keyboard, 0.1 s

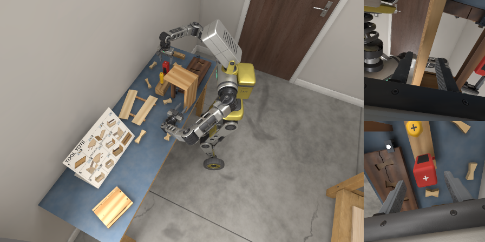R -84 1226 1276, 0 100 1, -92 0 38, 70. L 45 1360 961, 55 -4 83, -83 1 55, 42. Base. Camera 1473, 2 85 52, 100 -3 0

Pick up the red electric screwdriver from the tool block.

R> a1 f14
